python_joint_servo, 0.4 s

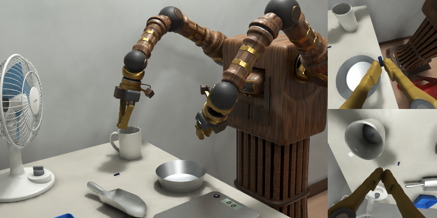R joints 125 1 33 69 135 53 53, 615 -95 137, 27 -5 -96, 18 98 0, 0. L joints 133 6 -4 87 41 -73 60, 479 157 147, -22 -68 -70, -97 9 22, 6. Torso joints 241. Camera 1210 1068 567, -52 -80 -28, -83 56 -4
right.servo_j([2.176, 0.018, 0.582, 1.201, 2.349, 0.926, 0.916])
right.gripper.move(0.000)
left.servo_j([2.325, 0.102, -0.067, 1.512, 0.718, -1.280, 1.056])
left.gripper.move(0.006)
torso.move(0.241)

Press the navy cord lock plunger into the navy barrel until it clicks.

right.servo_j([2.014, -0.221, 0.442, 0.952, 2.162, 0.693, 1.112])
left.servo_j([2.325, 0.101, -0.067, 1.512, 0.718, -1.281, 1.056])
left.gripper.move(0.000)
